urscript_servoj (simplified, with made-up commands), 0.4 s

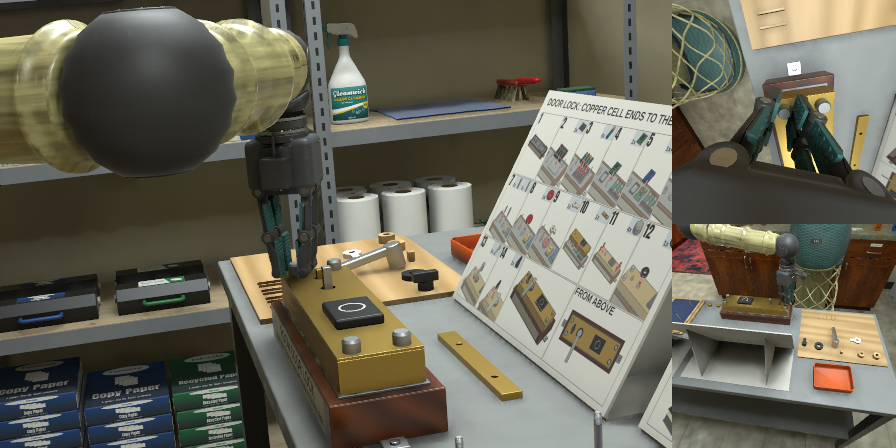R joints 91 44 88 124 -90 -89 11, 591 -87 102, 0 0 -100, 93 -36 0, 19. Torso joints 639. Camera 510 -1206 381, 12 97 -21, 99 -14 -8
servoj([1.5907, 0.7622, 1.5405, 2.1593, -1.5687, -1.5467, 0.1915])
rq_move(213)
set_torso([0.639])

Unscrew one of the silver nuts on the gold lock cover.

servoj([1.5719, 0.7611, 1.5479, 2.1594, -1.5847, -1.5508, 1.0113])
set_torso([0.646])
